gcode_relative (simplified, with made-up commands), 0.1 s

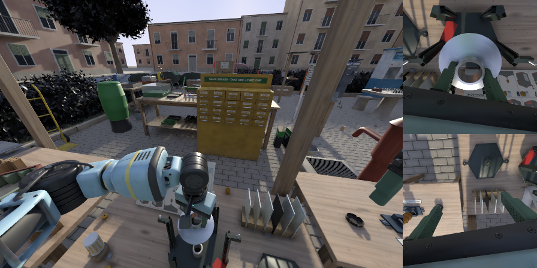R 335 -395 1204, 0 -1 -100, 0 100 -1, 110. L 405 30 988, 1 0 -100, 40 92 1, 49. Base. Camera 149 3 1434, 88 3 -47, 4 -100 0

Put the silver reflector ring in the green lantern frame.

T2 G91 G1 X0.3 Y-0.8 Z-16.7 A0.0 B0.0 C0.0 S43.2
